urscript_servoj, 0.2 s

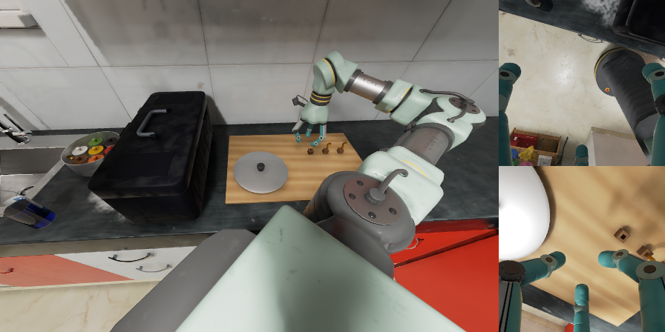R joints 92 106 -84 110 -129 121 -87, 251 -584 139, 0 1 -100, -65 -76 0, 44, tips 0 -30 146, 26 15 146, -26 15 147. L joints 135 23 -113 62 -103 136 -104, 520 191 435, 0 0 -100, 0 -100 0, 142, tips 0 82 147, 71 -41 147, -71 -41 147. Torso joints 353. Base. Head -48 48. Camera 77 -61 546, 45 -50 -74, -74 -67 0
servoj([1.6139, 1.8416, -1.4648, 1.9225, -2.2532, 2.1156, -1.5116]) # right
rq_move(176) # right
set_thumb([0.000, -0.030, 0.146]) # right
set_index([0.026, 0.015, 0.146]) # right
set_middle([-0.026, 0.015, 0.147]) # right
servoj([2.3592, 0.3935, -1.9658, 1.0855, -1.7955, 2.3680, -1.8127]) # left
rq_move(0) # left
set_thumb([0.000, 0.082, 0.147]) # left
set_index([0.071, -0.041, 0.147]) # left
set_middle([-0.071, -0.041, 0.147]) # left
set_torso([0.353])
set_base([0.000, 0.000, 0.0000])
set_head([-0.8363, 0.8373])

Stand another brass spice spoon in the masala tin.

servoj([1.5914, 1.8988, -1.5056, 1.7284, -2.2489, 2.0293, -1.6739]) # right
rq_move(175) # right
set_thumb([0.000, -0.030, 0.147]) # right
set_index([0.026, 0.015, 0.147]) # right
servoj([2.3603, 0.3918, -1.9678, 1.0821, -1.7957, 2.3698, -1.8169]) # left
